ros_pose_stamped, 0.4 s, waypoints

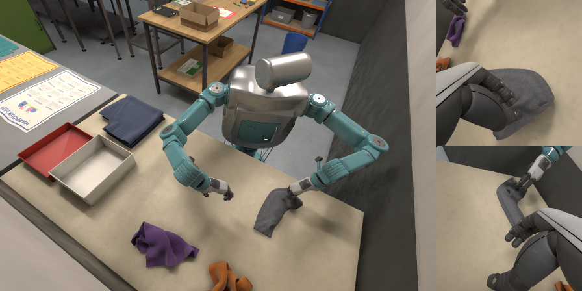R 580 -189 917, 0 0 -100, -7 100 0, 59, tips 15 10 124, 21 84 125, 4 84 125. L 508 160 860, -6 17 -98, -31 93 18, 2, tips 17 -41 123, 21 -58 125, 4 -57 124. Base. Camera 928 -207 1684, -62 0 -79, -9 99 7
right_pose: {position: {x: 0.5797, y: -0.1893, z: 0.9167}, orientation: {x: 0.036, y: -0.999, z: 0.001, w: 0.001}}
right_gripper: {position: 0.0591}
right_thumb: {thumb_x: 0.0151, thumb_y: 0.0099, thumb_z: 0.1239}
right_index: {index_x: 0.0213, index_y: 0.0839, index_z: 0.1252}
right_middle: {middle_x: 0.0037, middle_y: 0.0840, middle_z: 0.1249}
left_pose: {position: {x: 0.5085, y: 0.1603, z: 0.8602}, orientation: {x: 0.157, y: -0.983, z: -0.090, w: 0.014}}
left_gripper: {position: 0.0015}
left_thumb: {thumb_x: 0.0167, thumb_y: -0.0409, thumb_z: 0.1230}
left_index: {index_x: 0.0209, index_y: -0.0579, index_z: 0.1248}
left_middle: {middle_x: 0.0041, middle_y: -0.0570, middle_z: 0.1243}
base: {forward: 0.0000, left: 0.0000, turn_left: 0.000}

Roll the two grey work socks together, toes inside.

right_pose: {position: {x: 0.5796, y: -0.1894, z: 0.9165}, orientation: {x: 0.036, y: -0.999, z: 0.001, w: 0.001}}
right_gripper: {position: 0.0593}
right_thumb: {thumb_x: 0.0153, thumb_y: 0.0096, thumb_z: 0.1239}
right_index: {index_x: 0.0212, index_y: 0.0833, index_z: 0.1252}
right_middle: {middle_x: 0.0038, middle_y: 0.0835, middle_z: 0.1249}
left_pose: {position: {x: 0.5114, y: 0.1531, z: 0.8692}, orientation: {x: 0.176, y: -0.972, z: -0.155, w: 0.027}}
left_gripper: {position: 0.0000}
left_thumb: {thumb_x: 0.0170, thumb_y: -0.0552, thumb_z: 0.1175}
left_index: {index_x: 0.0205, index_y: -0.0468, index_z: 0.1209}
left_middle: {middle_x: 0.0043, middle_y: -0.0529, middle_z: 0.1225}
base: {forward: 0.0000, left: -0.0002, turn_left: 0.000}
